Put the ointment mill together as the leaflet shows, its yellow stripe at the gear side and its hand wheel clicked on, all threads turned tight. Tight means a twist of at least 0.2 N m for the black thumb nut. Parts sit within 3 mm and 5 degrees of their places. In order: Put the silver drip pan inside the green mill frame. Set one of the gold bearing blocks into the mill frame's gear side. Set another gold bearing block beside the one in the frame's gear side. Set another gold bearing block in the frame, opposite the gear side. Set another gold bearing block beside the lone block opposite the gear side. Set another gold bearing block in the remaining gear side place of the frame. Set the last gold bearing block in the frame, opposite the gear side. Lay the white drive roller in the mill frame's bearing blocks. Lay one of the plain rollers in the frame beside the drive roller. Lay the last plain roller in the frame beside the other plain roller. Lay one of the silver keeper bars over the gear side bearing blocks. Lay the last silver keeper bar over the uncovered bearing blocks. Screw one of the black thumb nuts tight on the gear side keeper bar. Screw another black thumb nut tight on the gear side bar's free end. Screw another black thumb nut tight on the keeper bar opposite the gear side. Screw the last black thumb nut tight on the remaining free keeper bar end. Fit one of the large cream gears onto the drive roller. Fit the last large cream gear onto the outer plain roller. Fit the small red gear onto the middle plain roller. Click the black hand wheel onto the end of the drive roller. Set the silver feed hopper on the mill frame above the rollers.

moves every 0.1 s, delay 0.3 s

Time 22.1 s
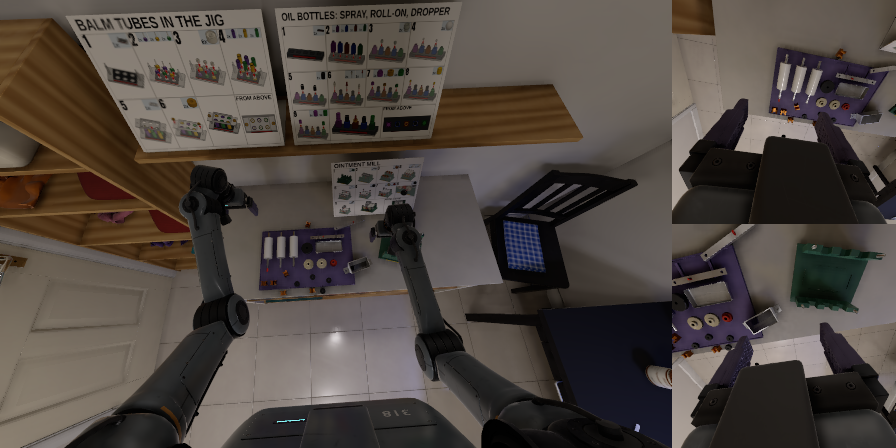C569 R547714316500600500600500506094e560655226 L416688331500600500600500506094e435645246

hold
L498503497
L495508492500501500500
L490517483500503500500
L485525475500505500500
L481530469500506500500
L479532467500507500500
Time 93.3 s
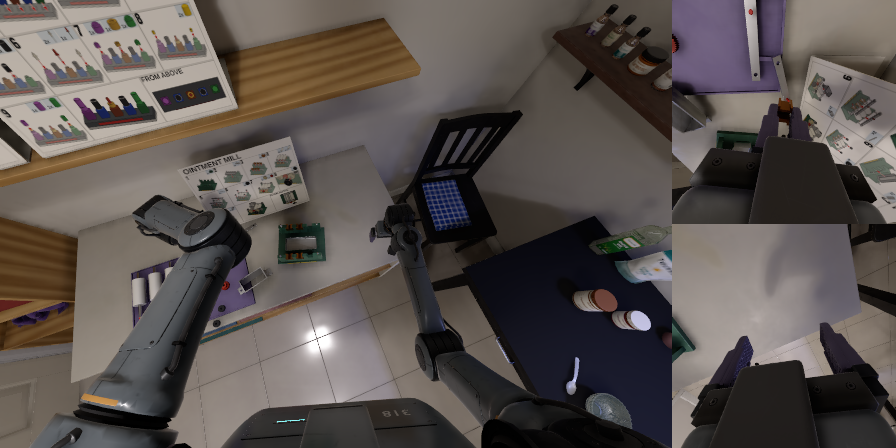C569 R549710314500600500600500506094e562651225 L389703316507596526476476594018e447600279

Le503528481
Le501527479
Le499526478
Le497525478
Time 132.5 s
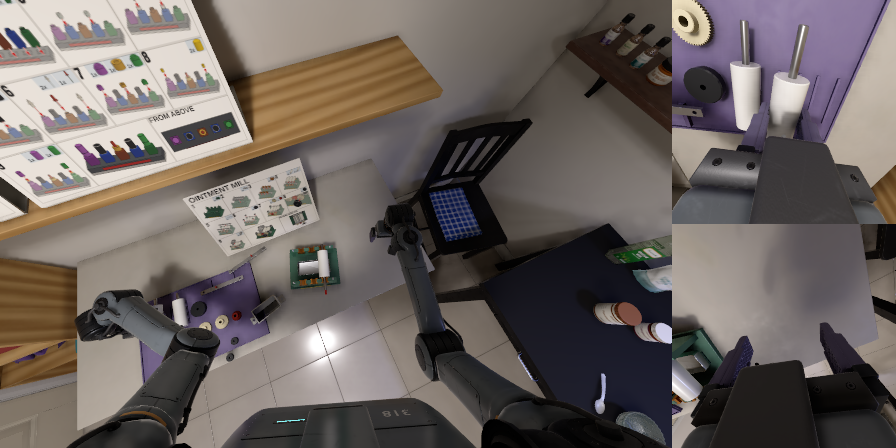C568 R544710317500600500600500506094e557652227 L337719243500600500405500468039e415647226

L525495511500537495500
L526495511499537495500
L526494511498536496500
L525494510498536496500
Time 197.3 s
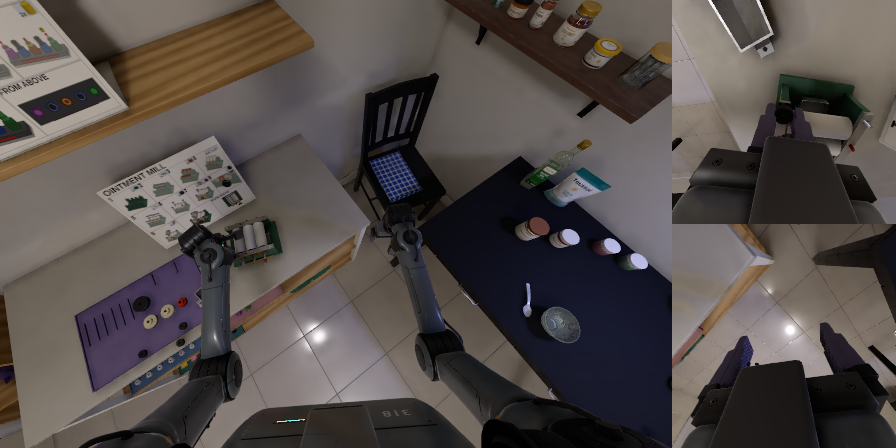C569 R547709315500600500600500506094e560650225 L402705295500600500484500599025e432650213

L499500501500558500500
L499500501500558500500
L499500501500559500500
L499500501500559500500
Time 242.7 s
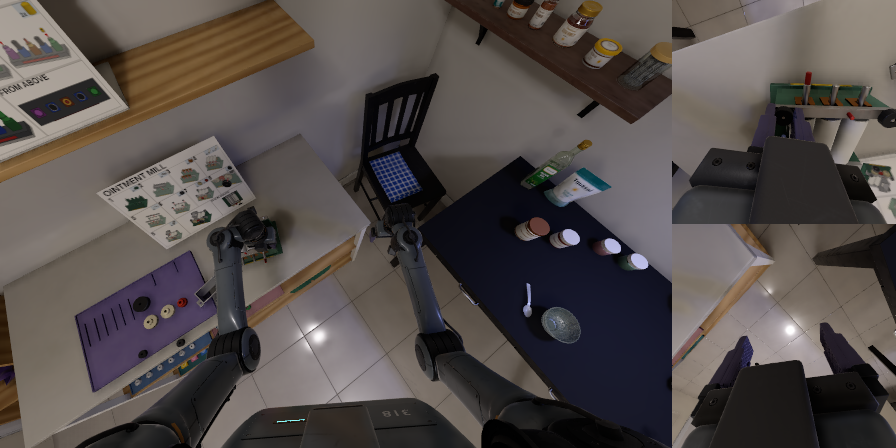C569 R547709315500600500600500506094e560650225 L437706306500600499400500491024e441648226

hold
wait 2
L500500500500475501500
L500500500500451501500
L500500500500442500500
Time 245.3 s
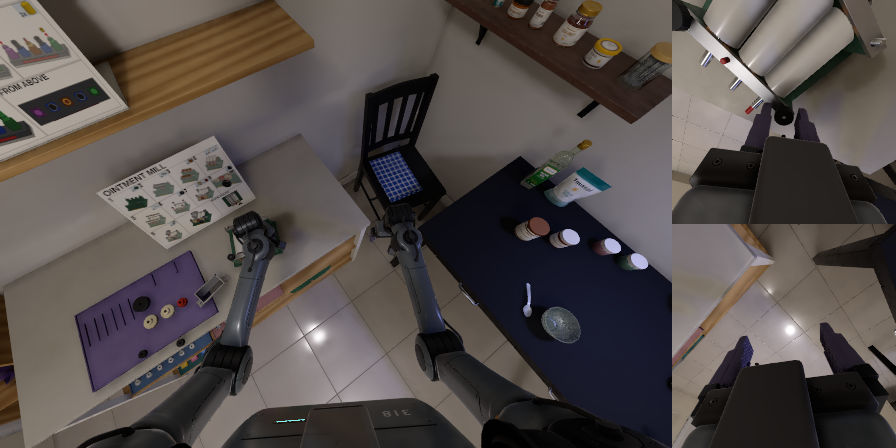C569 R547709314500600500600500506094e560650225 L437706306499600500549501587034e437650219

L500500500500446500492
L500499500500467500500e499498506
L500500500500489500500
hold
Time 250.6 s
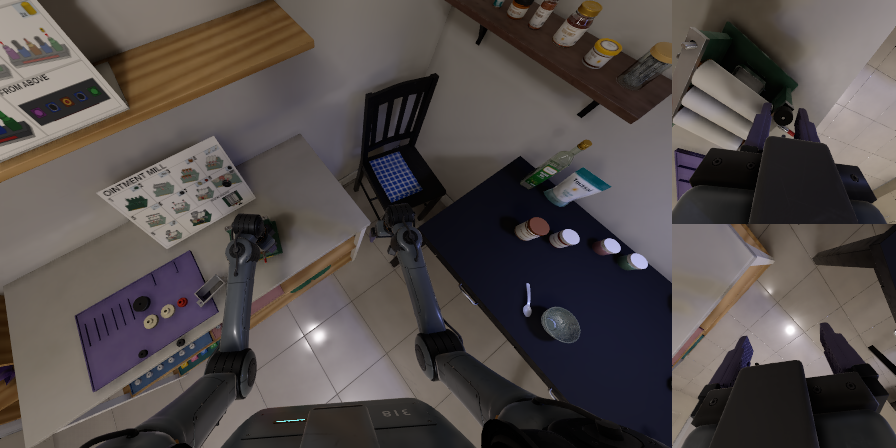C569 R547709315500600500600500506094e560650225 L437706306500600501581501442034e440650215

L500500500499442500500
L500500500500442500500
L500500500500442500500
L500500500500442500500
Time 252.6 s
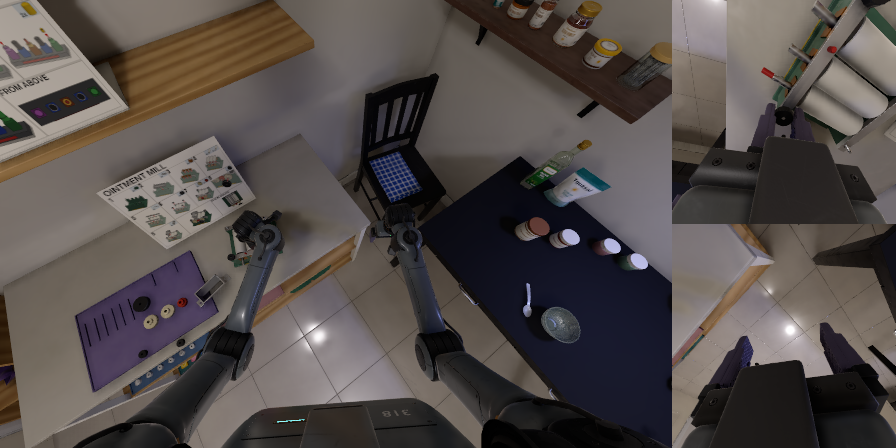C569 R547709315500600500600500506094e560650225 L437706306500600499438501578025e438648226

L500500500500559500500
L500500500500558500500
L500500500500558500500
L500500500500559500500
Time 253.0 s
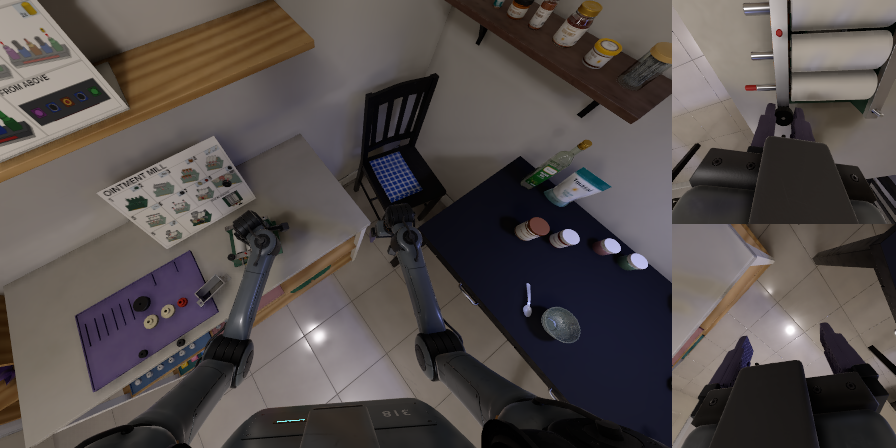C569 R547709315500600500600500506094e560650225 L437706306500600499502501600025e438649222

L500500500500559500500
L500500500500558500500
L500500500500558500500
L500500500500558500500
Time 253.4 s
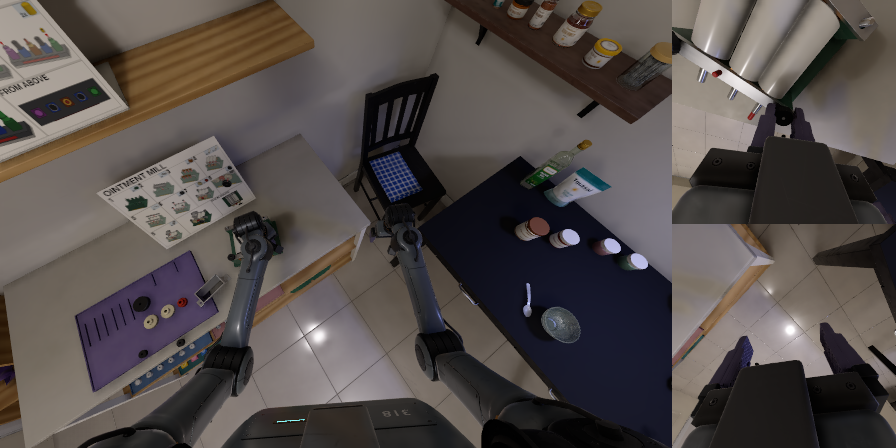C569 R547709315500600500600500506094e560650225 L437706306499600500580501561025e438650218

L500500500500558500500
L500500500500558500500
L500500500500559500500
L500500500500558500500
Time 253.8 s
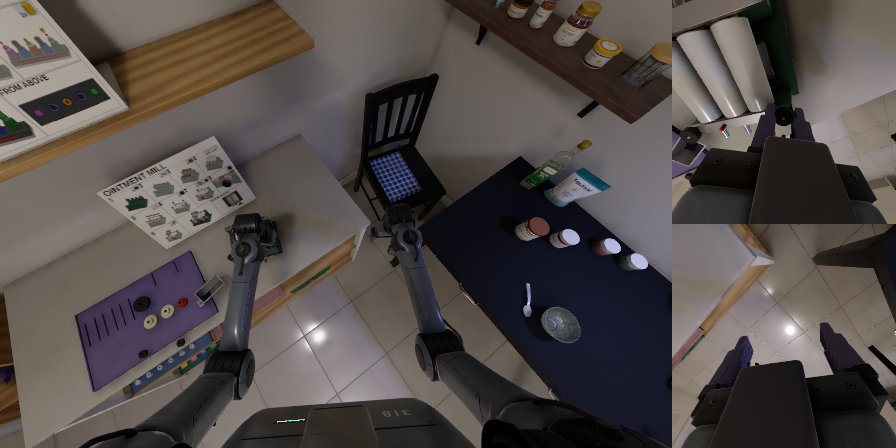C569 R547709315500600500600500506094e560650225 L437707306499600500597501477025e439650216

L500500500500558500500
L500500500500558500500
L500500500500559500500
L500500500500559500500
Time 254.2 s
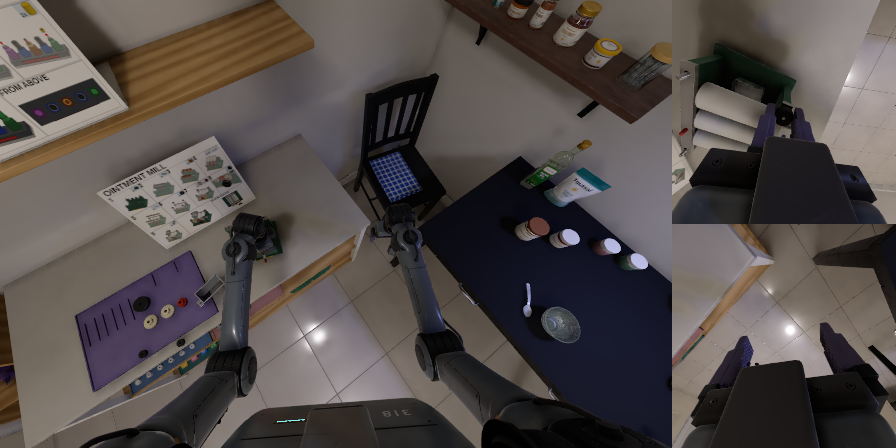C569 R547709315500600500600500506094e560650225 L437707306500600501543501410025e440650216

L500500500500558500500
L500500500500559500500
L500500500500560500500
L500500500500561500500
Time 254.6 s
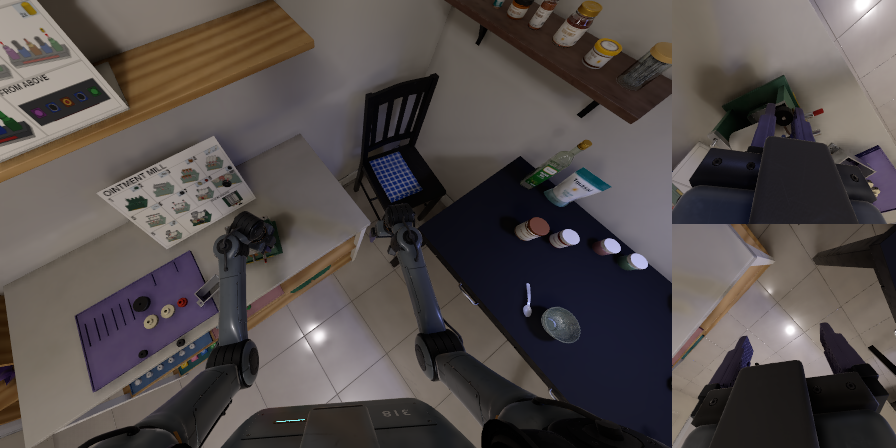C569 R547709315500600500600500506094e560650225 L437707306501600500458501409025e441650219

L500500500500556500500e500498510
L500500500500535500500
hold
hold
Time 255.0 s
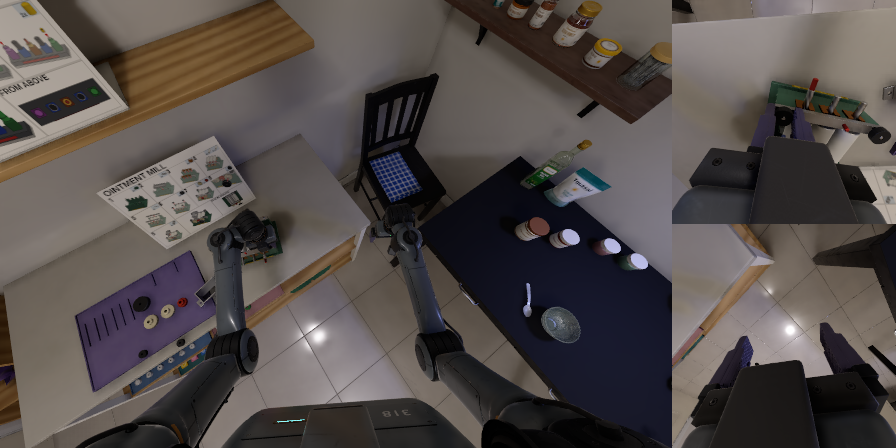C569 R547709315500600500600500506094e560650225 L437707306500600500403500475025e440648225

hold
L500500500500510499500
L500500500500517499500e501500500
L500500501500513500500
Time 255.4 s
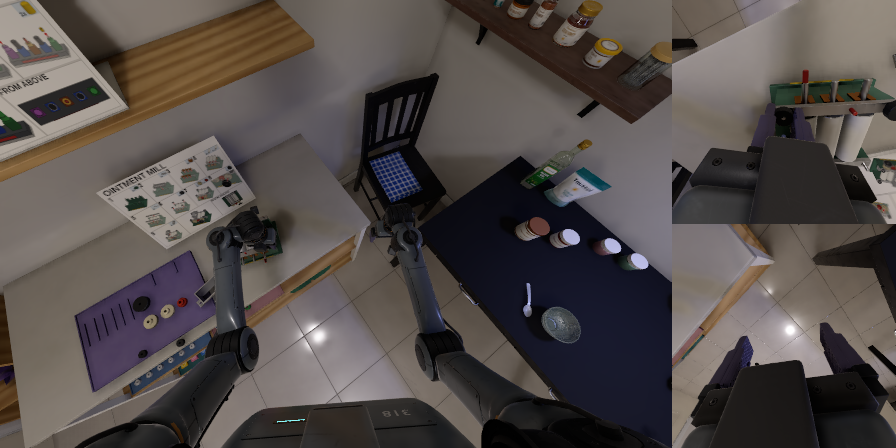C569 R547709315500600500600500506094e560650225 L437706306500600500400500494025e440648226

hold
L500500500
hold
L500500500500500500514
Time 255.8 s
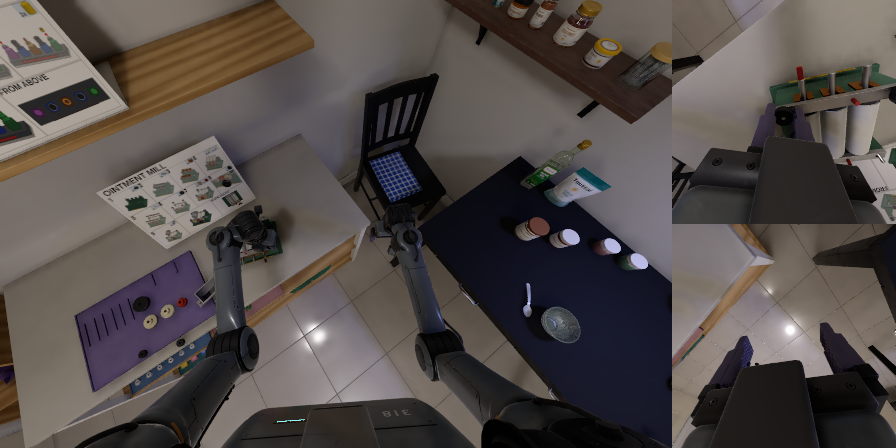C569 R547709314500600500600500506094e560650225 L437706306501600500401501511025e440648226

hold
hold
hold
hold
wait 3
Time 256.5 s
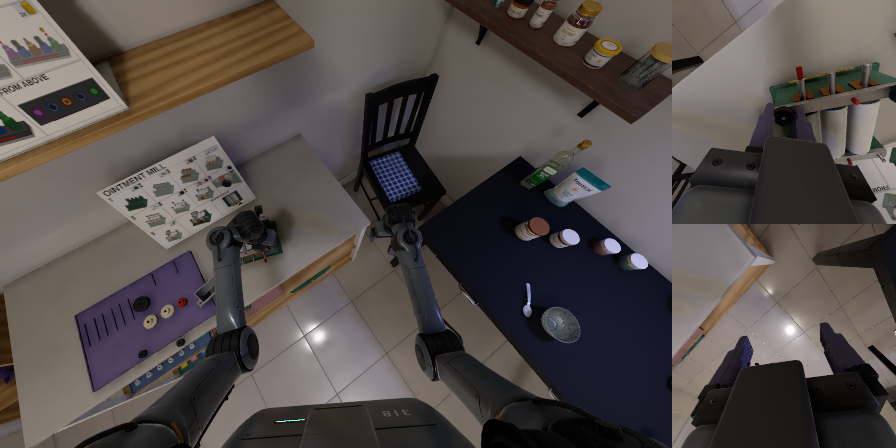C569 R547709315500600500600500506094e560650225 L437706306500600500401500511035e440648226

L500493500
L499485499500499500500e519500498
L496483496500494500500e521501493
L490485490499487500504e518501490
L481491482499476500500e512503485
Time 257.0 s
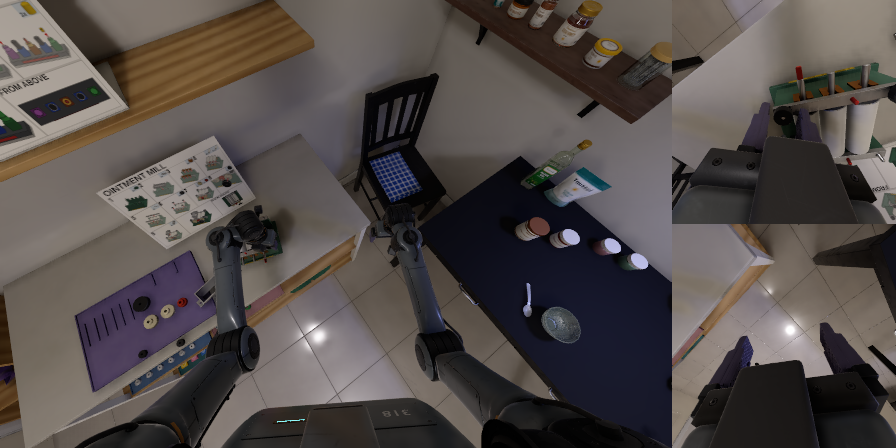C569 R547709315500600500600500506094e560650225 L436705306501600500401501511039e442648227

L474497476500466500500e506505479
L468500471500459501500e503505475
L465500468500455501500
L464500467500453500500
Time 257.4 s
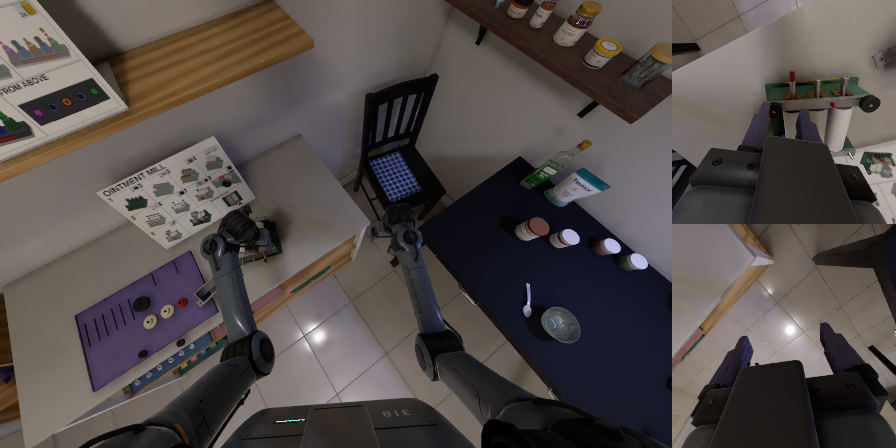C569 R547709315500600500600500506094e560650225 L432699302501600499401501490039e450648222

L464500467500453500500
L464500468500453501500
L464501468500453501500
L464504467499454500500
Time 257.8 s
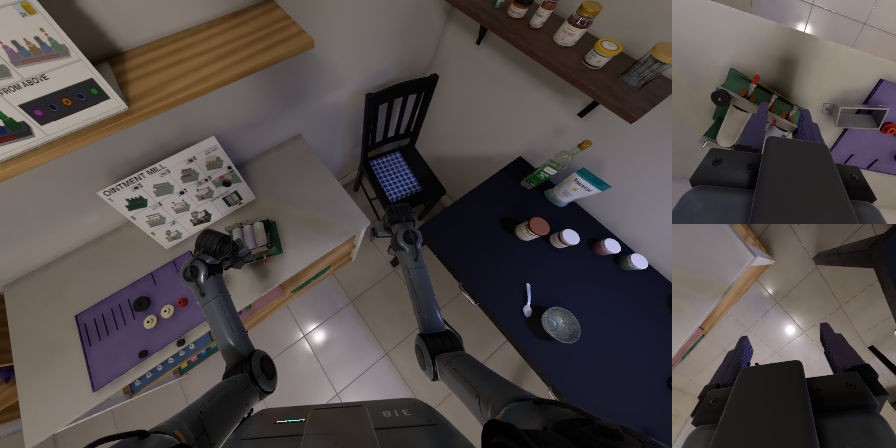C569 R547709315500600500600500506094e560650225 L417699288501600500428501430043e452650211

L464507467499454500500
L465510467500453501500
L465511466500453501500
L465512465500453500500
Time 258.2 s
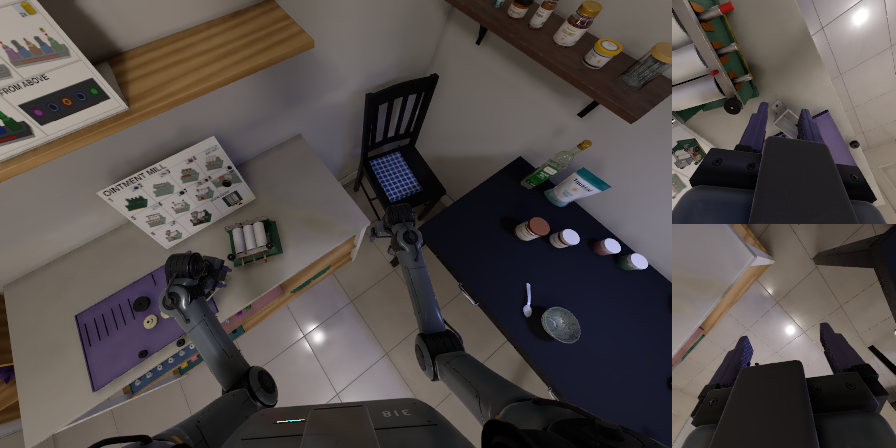C569 R547709314500600500600500506094e560650225 L401700274501600500492500400043e452651203

L467512465500454500500
L469512463499454500500
L470512462499453500500
L471512460499453501500
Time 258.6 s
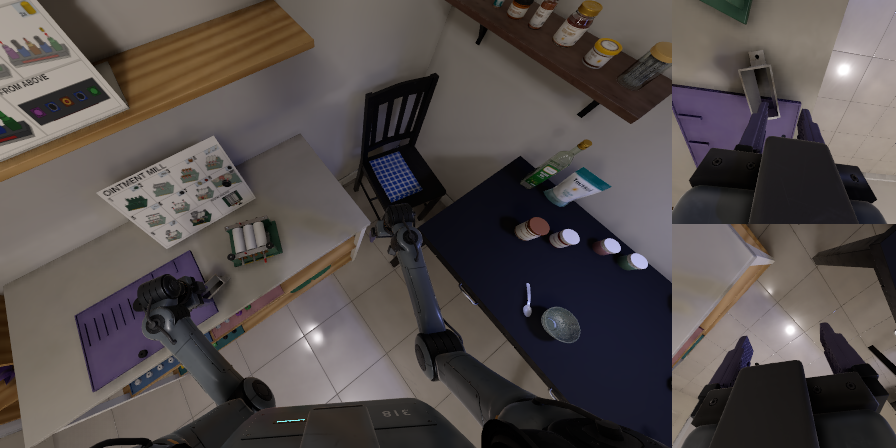C569 R547709315500600500600500506094e560650225 L386704259500600501560500420043e451651198

L472512460500454501500
L474513460500455500500
L476512463500457500500
L479510469499464500500
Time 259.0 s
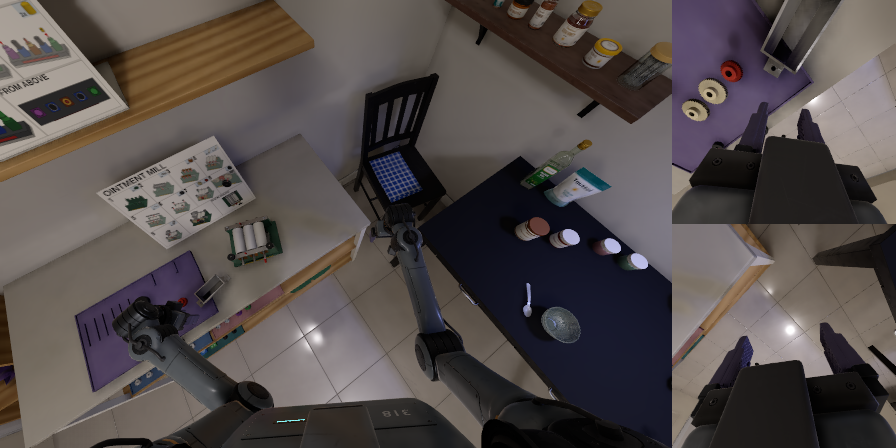C569 R547709315500600500600500506094e560650225 L372710242500600500598500480043e450651197

L484510477499473500500
L491511487499485501500
L497512494500494501500
L500508498
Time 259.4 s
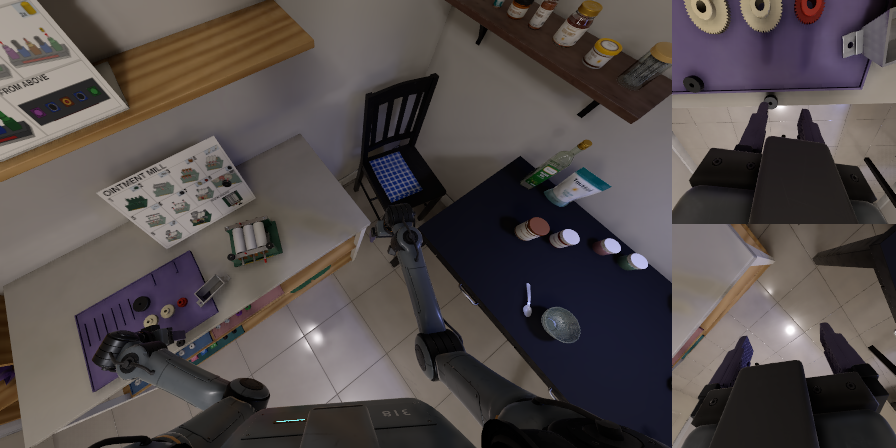C569 R547709314500600500600500506094e560650225 L362715226501600501590499543043e447651199

hold
hold
hold
L499507501
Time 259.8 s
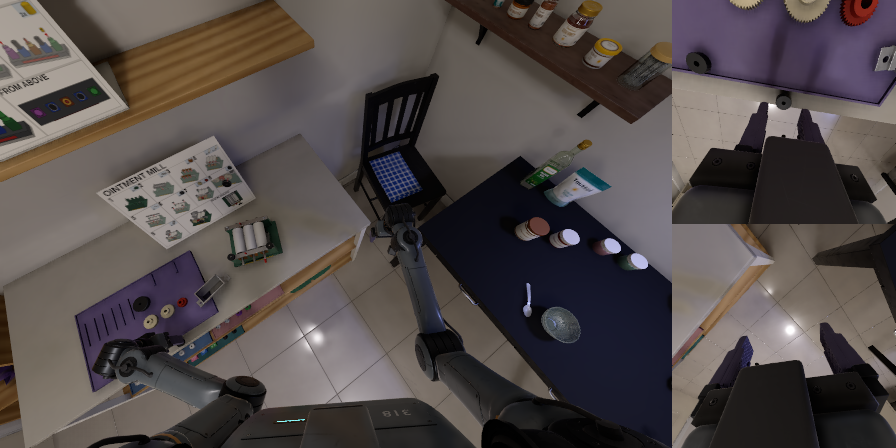C569 R547709315500600500600500506094e560650225 L359720222500600500583500556043e446651200

L499514501
L499517500
L499516500
L500514500
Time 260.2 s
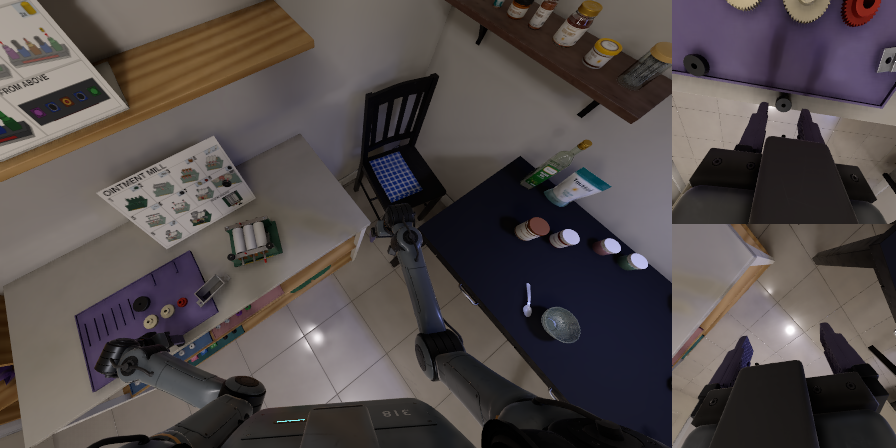C569 R547709315500600500600500506094e560650225 L359722222500600500583500555043e446651200

L500511501
L500506500
L500502500
hold
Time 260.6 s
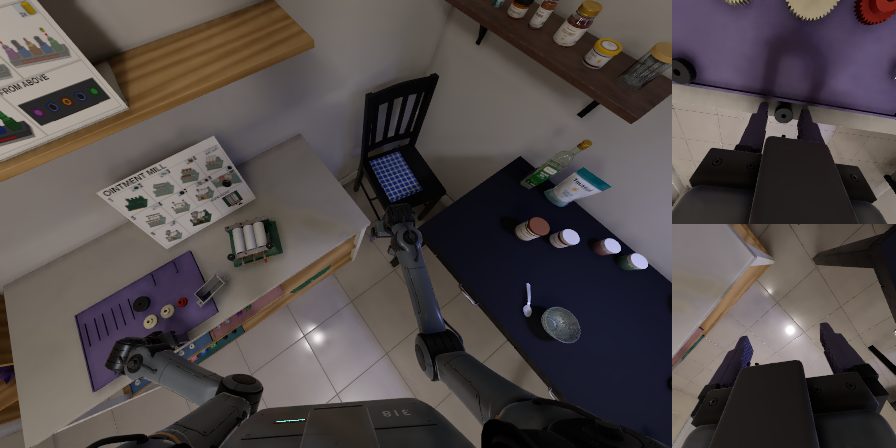C569 R547709315500600500600500506094e560650225 L359728222500600500583500555043e444652201

L500500500499500500460
L500500500499500500460
L500500500500500500460
hold
L500500500500500499466
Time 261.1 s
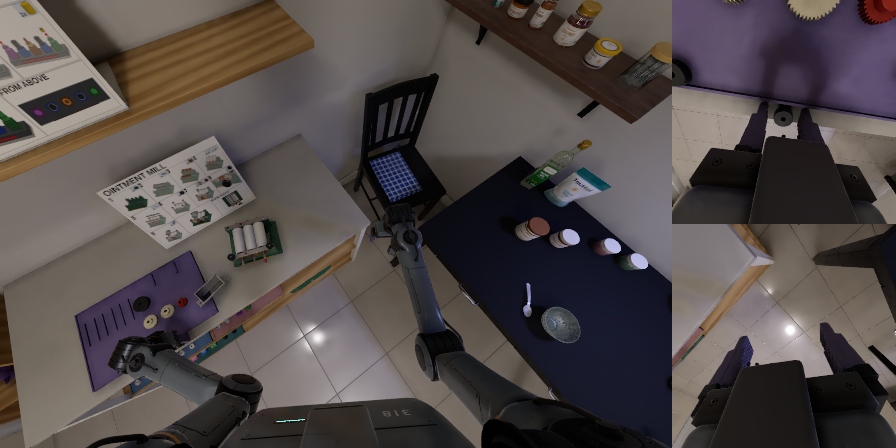C569 R547709315500600500600500506094e560650225 L359729222500600500583500555043e444652201

hold
hold
hold
hold
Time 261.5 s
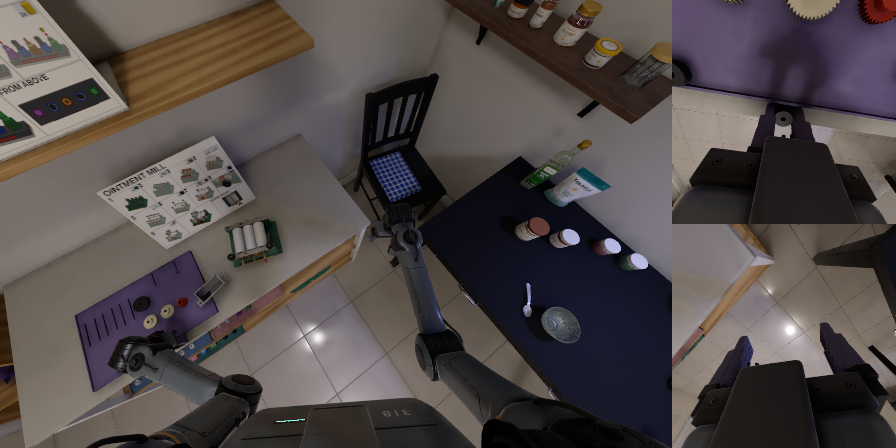C569 R547709315500600500600500506094e560650225 L359729222500600500583500555025e443652201

hold
L500491500
L501482502500499500500
L503474509500494500500
L506470520500489500500
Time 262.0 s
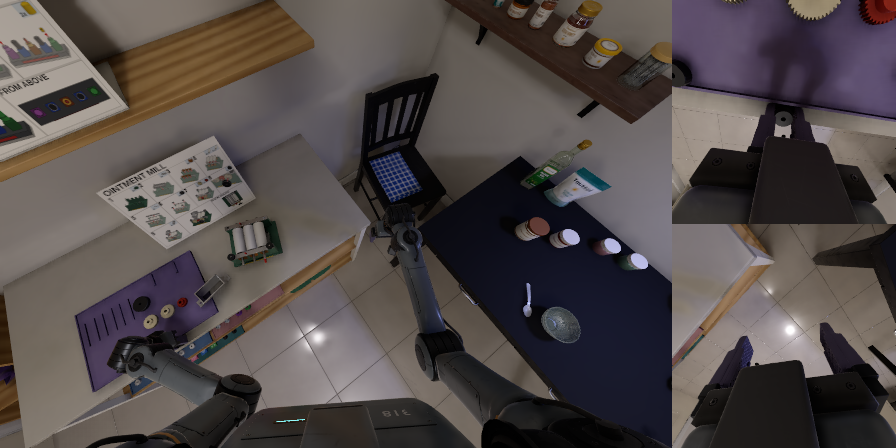C569 R547709315500600500600500506094e560650225 L359729222501600500583500555025e443652201

L511470534500482500500
L515472545500476500500
L517477551500472500500
L517481554500470500500
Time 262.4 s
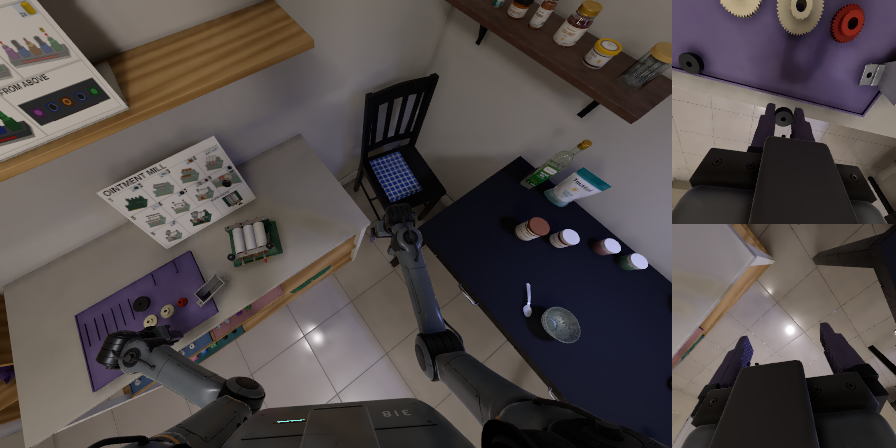C569 R547709315500600500600500506094e560650225 L361717229500600500576500565025e445651200

L518485555501470499500
L518487555501470499500
L519488556500469500500
L518487556500469500500
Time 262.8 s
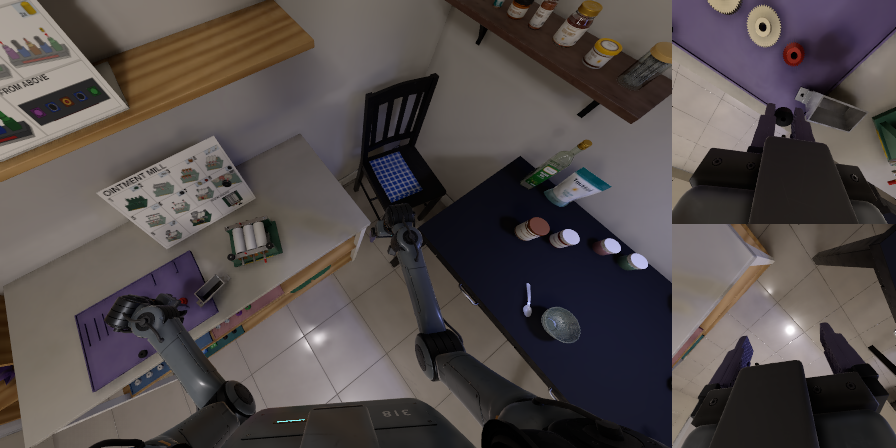C569 R547709315500600500600500506094e560650225 L368707251500600499542501591025e440652197

L518488556501470500500
L519489557501470500500
L519490556500469500500
L518492556500469500500
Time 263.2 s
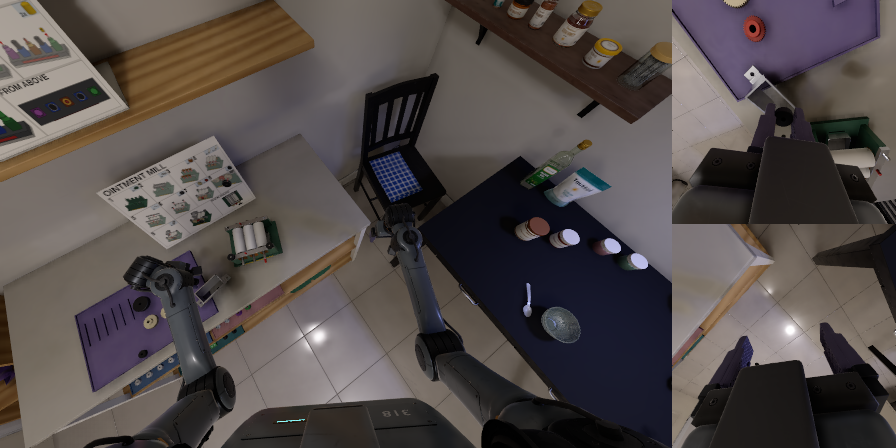C569 R547709314500600500600500506094e560650225 L376702275500600500496500600025e429651204

L518494556501469500500
L519496556501469500500
L518498553501471500500
L515499547501474500500
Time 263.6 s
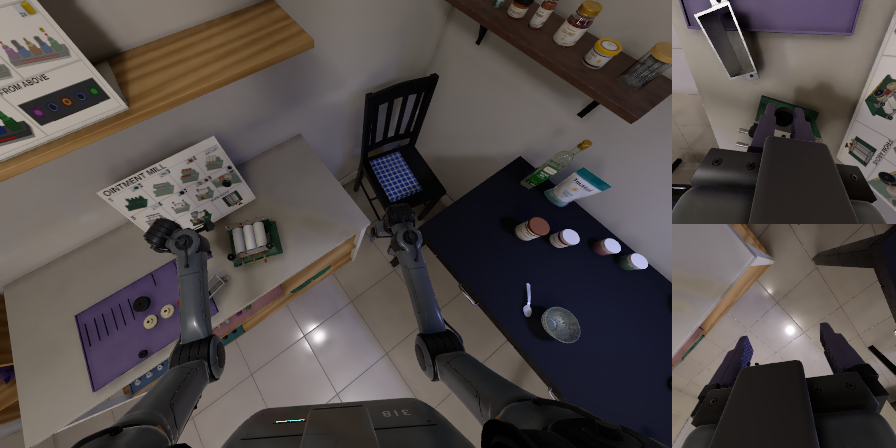C569 R547709315500600500600500506094e560650225 L384698300500600500451500587025e422647222

L511503532500483500500
L506507516500491500500
L502509505
L501508501
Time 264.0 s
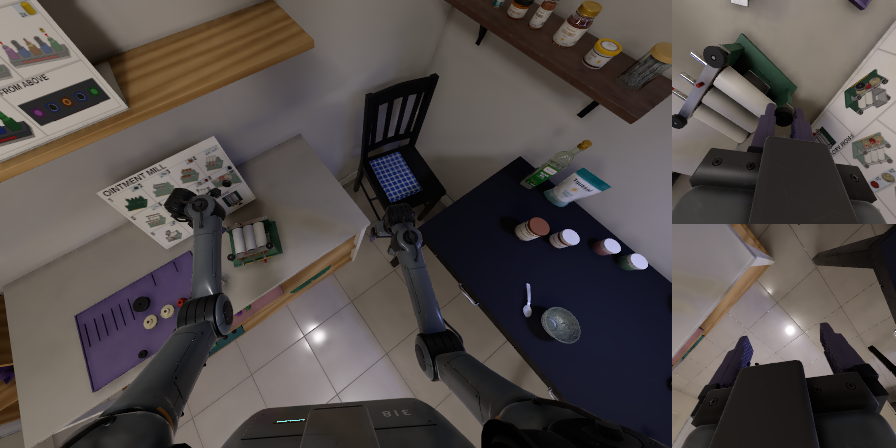C569 R547709315500600500600500506094e560650225 L392698322500600500420500560025e426638245

L501505500
hold
hold
hold
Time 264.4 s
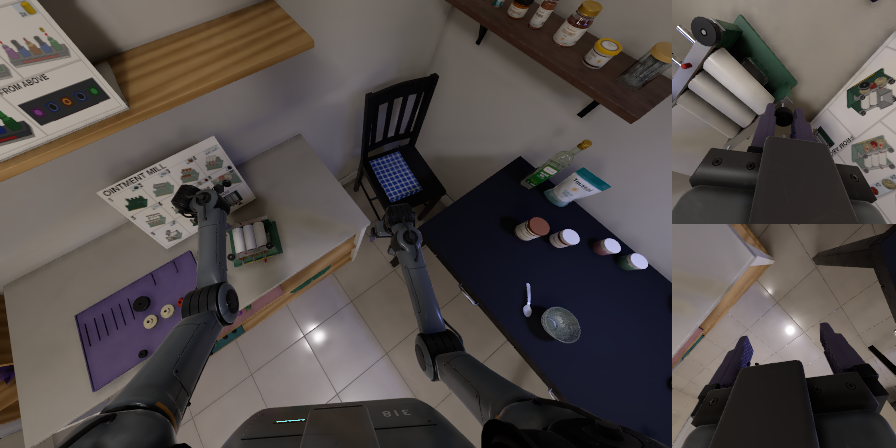C569 R547709315500600500600500506094e560650225 L393701325500600500417500556025e430635251

hold
L499500500
hold
L499500500
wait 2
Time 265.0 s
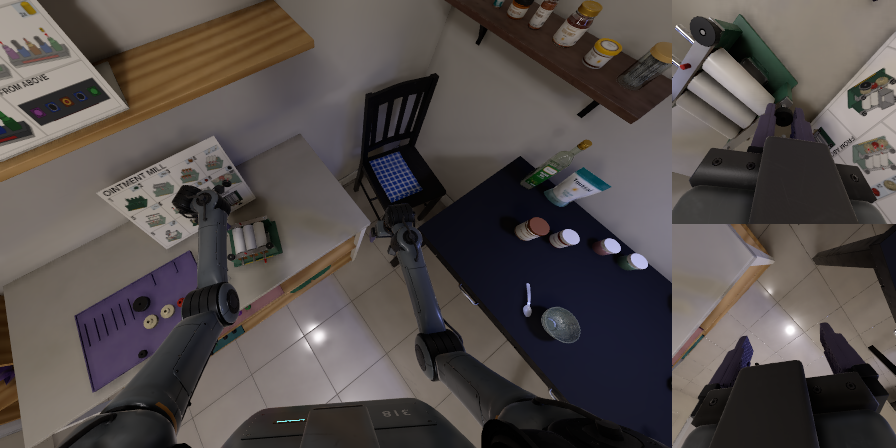C569 R547709315500600500600500506094e560650225 L393701325500600500417500556025e430635251

L499503499
L499506499
L500507500
L500506500
L500505500
hold
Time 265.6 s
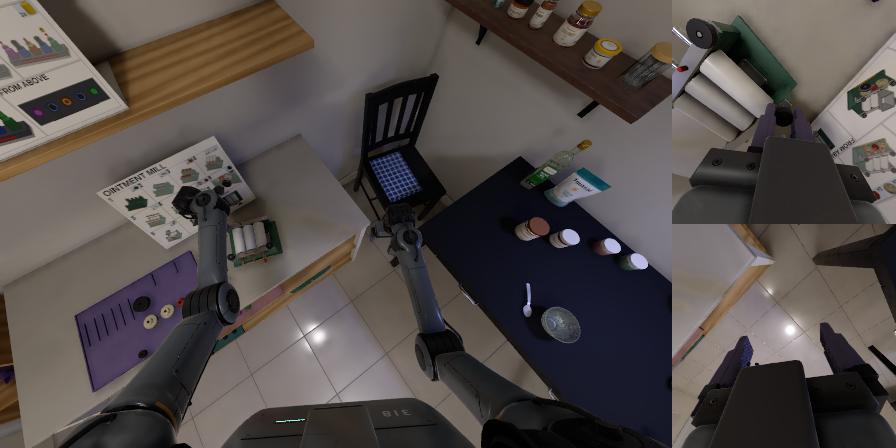C569 R547709315500600500600500506094e560650225 L392703324500600500418500557025e430635251

hold
hold
hold
hold
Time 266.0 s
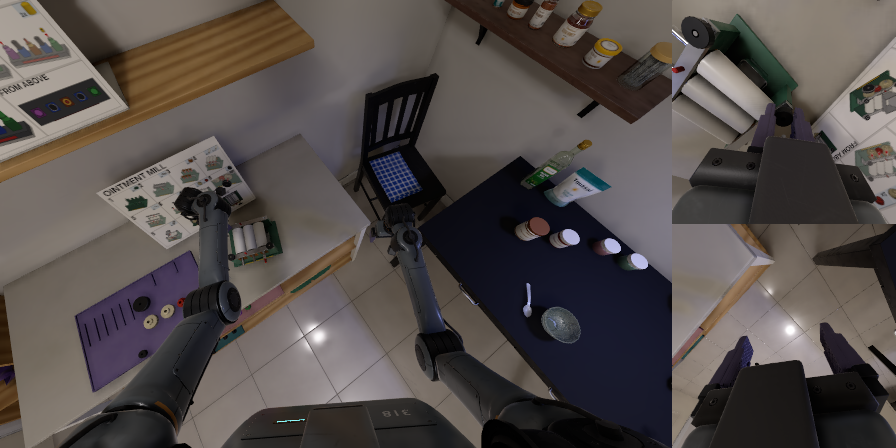C569 R547709315500600500600500506094e560650225 L393705324500600500418500557025e431635251

L499502500
L499504500500504500500
L499503500500524500500
L498501501501547500500
L498501501501557500500
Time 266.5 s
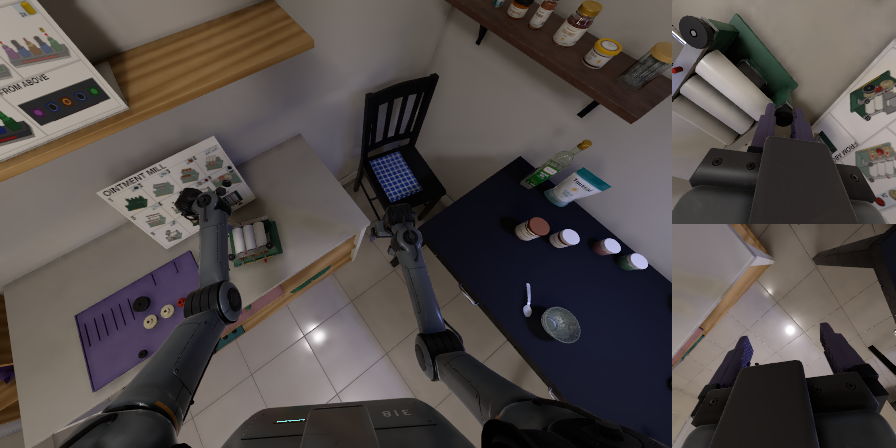C569 R547709315500600500600500506094e560650225 L393705324500600500418500557025e431635251

L499501500500559501500
L499501500500559501500
L499501500500559500500
L499501500500559500500
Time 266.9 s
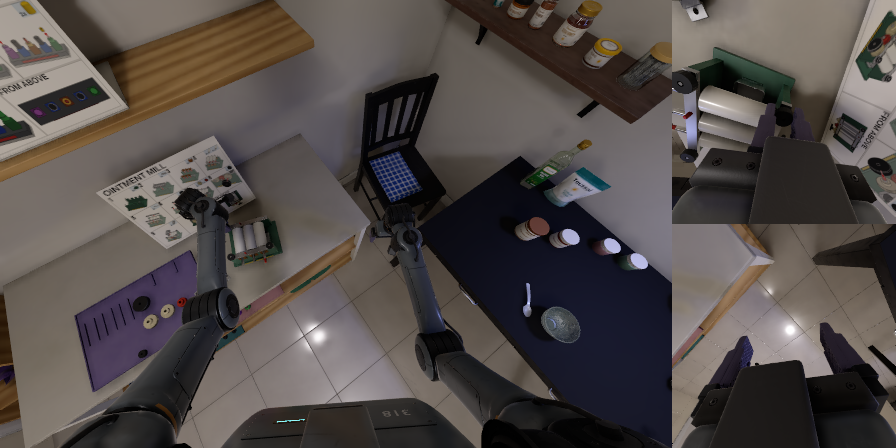C569 R547709314500600500600500506094e560650225 L393705325501600500462500592025e429637247

L499501500501560500500
L499501500501560500500
L499501500500559500500
L499501500500559500500
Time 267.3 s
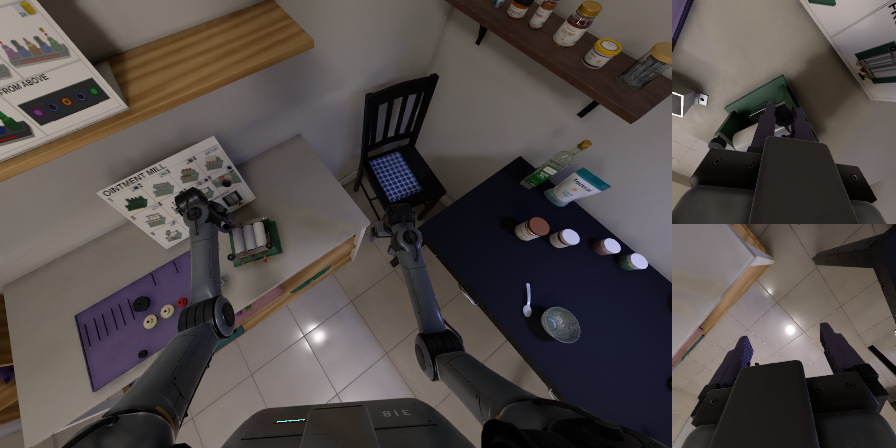C569 R547709315500600500600500506094e560650225 L393705325501600500547500588025e426639243

L499501499501560500500
L499501499500560500500
L499501499500559500500
L499501499500559500500
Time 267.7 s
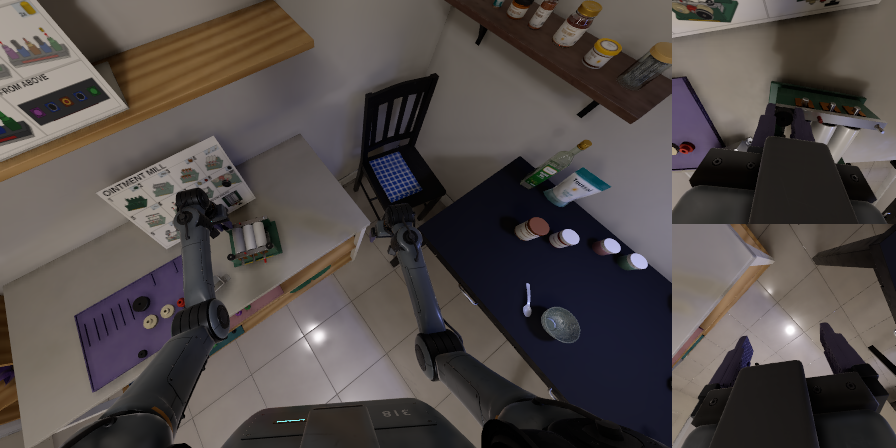C569 R547709315500600500600500506094e560650225 L393706325500600499598500518025e423640241

L499501499500560500500
L499501499500560500500
L498500499500559500500
L498500499500559501500
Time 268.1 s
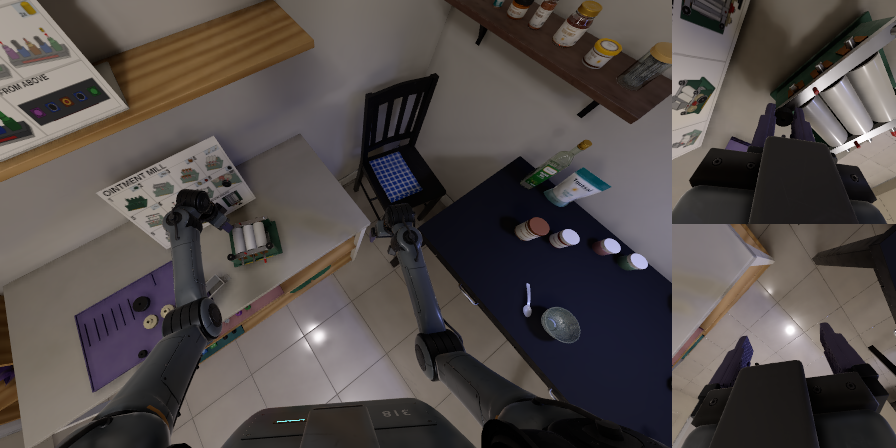C569 R547709315500600500600500506094e560650225 L393706325500600500576500435025e419638242

L498500499500559501500
L498500499500559501500
L498500499500559501500
L498500500500560501500e484487506
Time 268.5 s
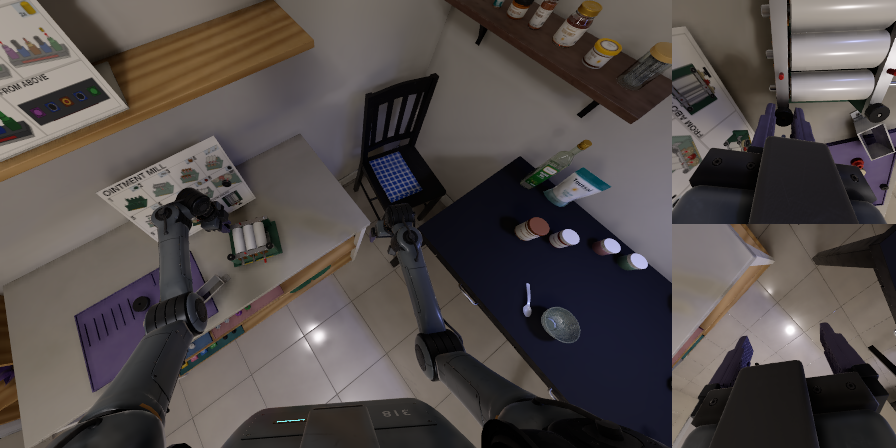C569 R547709315500600500600500506094e560650225 L393706325500600500497500400025e412634245

L498500500500556501510
L498500500500535500500
hold
hold
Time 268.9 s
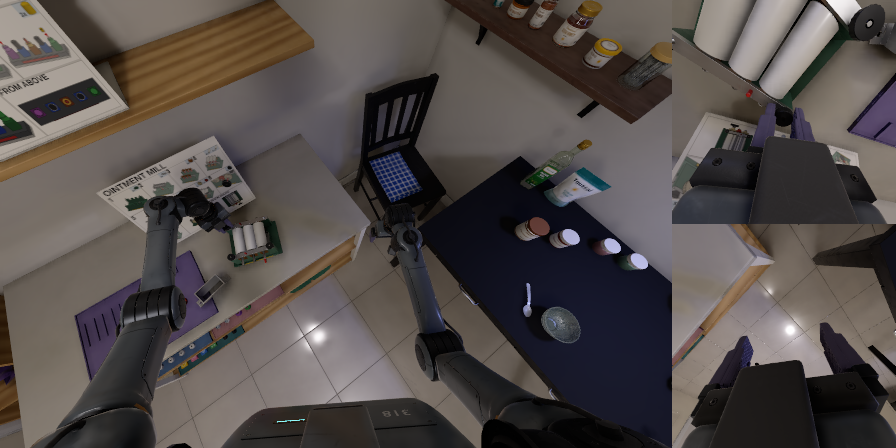C569 R547709315500600500600500506094e560650225 L393706325500600500421500439025e404627248

hold
hold
hold
L500500500500476501500
